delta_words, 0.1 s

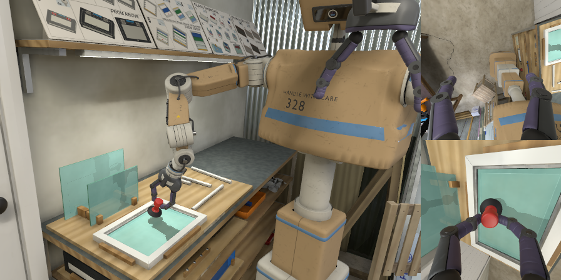R -164 503 901, -38 90 23, 78 44 -45, 24, tips 0 -22 146, 0 18 145. L 248 43 441, 0 100 0, -70 0 72, 126, tips 0 75 146, 0 -74 147. Base. Camera 607, 1 28 96, 100 -4 0

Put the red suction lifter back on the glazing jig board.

R left 15 up 3 away 58 tipnear 2 tipright 2 close 16t500530487i500460475 L left 1 away 1 tipaway 0 B500500500
